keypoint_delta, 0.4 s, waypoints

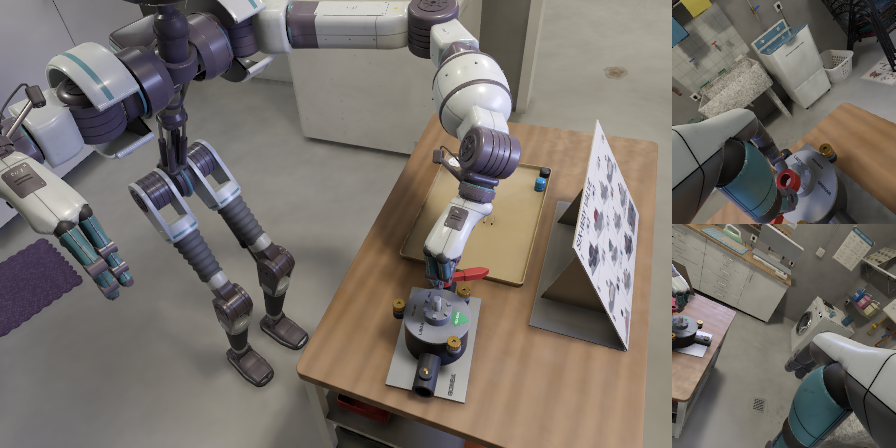R -408 501 491, 0 100 0, 77 0 -64, 119, tips 21 -14 152, 30 130 154, 6 130 155. L 118 803 660, 0 100 -2, 58 1 81, 12, tips 22 -36 153, 23 -81 155, 8 -55 79. Base. Camera 1795, -8 69 72, 99 12 0

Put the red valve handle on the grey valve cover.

R499500500501500500501500500 L484496474497500485500501516t503475492i504524492m500500500 B500500500
